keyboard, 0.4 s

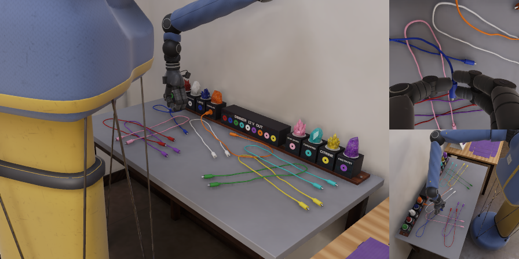R -68 629 1613, 6 99 -9, 55 -11 -83, 1, tips 0 -14 158, 15 6 160, -15 13 159. Base. Camera 723, 1 41 91, 100 -2 0

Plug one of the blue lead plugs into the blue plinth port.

> d11 r6 w21 k1 e33 l1 x1
